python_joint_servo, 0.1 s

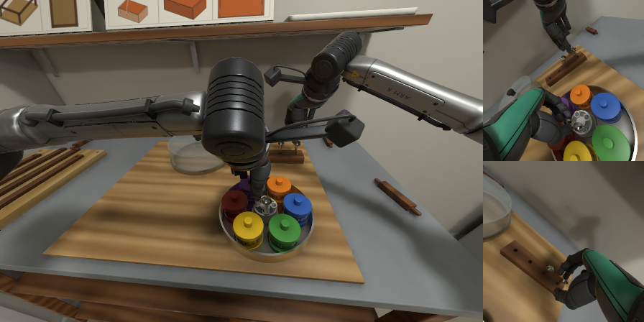R joints 112 31 -71 84 -117 83 -135, 684 -90 111, -1 0 -100, 100 10 -1, 23, tips 15 27 124, 23 66 125, 6 66 125, -10 40 66, -22 39 60. L joints 124 33 -85 123 71 -92 89, 486 9 87, -1 -3 -100, -100 0 1, 9, tips 15 -34 124, 24 -59 125, 6 -58 125, -10 -42 56, -22 -42 51. Torso joints 92. Base. Camera 250 10 328, 81 10 -58, 10 -99 -4
right.servo_j([1.946, 0.533, -1.245, 1.461, -2.047, 1.457, -2.365])
right.gripper.move(0.023)
right.move_thumb(0.015, 0.027, 0.124)
right.move_index(0.023, 0.066, 0.125)
right.move_middle(0.006, 0.066, 0.125)
right.move_ring(-0.010, 0.040, 0.066)
right.move_little(-0.022, 0.039, 0.060)
left.servo_j([2.171, 0.582, -1.481, 2.147, 1.233, -1.614, 1.561])
left.gripper.move(0.009)
left.move_thumb(0.015, -0.034, 0.124)
left.move_index(0.024, -0.059, 0.125)
left.move_middle(0.006, -0.058, 0.125)
left.move_ring(-0.010, -0.042, 0.056)
left.move_little(-0.022, -0.042, 0.051)
torso.move(0.092)
base.move(0.000, 0.000, 0.000)

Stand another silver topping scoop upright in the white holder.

right.servo_j([1.965, 0.422, -1.275, 1.327, -2.106, 1.447, -2.301])
right.move_thumb(0.015, 0.028, 0.125)
right.move_index(0.024, 0.065, 0.125)
right.move_middle(0.006, 0.066, 0.126)
right.move_little(-0.021, 0.039, 0.060)
left.servo_j([2.184, 0.588, -1.456, 2.138, 1.261, -1.619, 1.527])
left.gripper.move(0.013)
left.move_thumb(0.015, -0.033, 0.124)
left.move_index(0.024, -0.060, 0.126)
left.move_middle(0.006, -0.061, 0.125)
left.move_ring(-0.010, -0.041, 0.059)
left.move_little(-0.022, -0.040, 0.053)
